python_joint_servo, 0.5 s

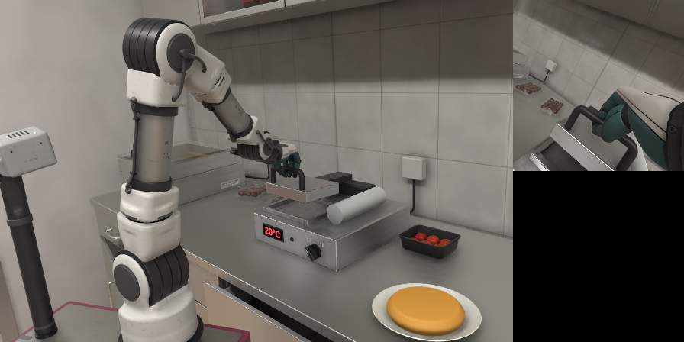R joints -75 -10 -89 135 -7 -19 3, 789 -222 217, 48 2 -88, 86 -22 46, 0, tips 16 44 123, 21 55 126, 5 45 122, -12 47 122. Camera -382 -629 551, 89 38 -25, 37 -92 -9
arm.servo_j([-1.308, -0.167, -1.561, 2.351, -0.128, -0.333, 0.051])
arm.gripper.move(0.000)
arm.move_thumb(0.016, 0.044, 0.123)
arm.move_index(0.021, 0.055, 0.126)
arm.move_middle(0.005, 0.045, 0.122)
arm.move_ring(-0.012, 0.047, 0.122)

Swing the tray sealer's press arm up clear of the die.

arm.servo_j([-1.207, -0.199, -1.432, 2.081, -0.147, -0.043, 0.060])
arm.move_thumb(0.020, 0.075, 0.105)
arm.move_index(0.019, 0.029, 0.114)
arm.move_middle(0.005, 0.043, 0.120)
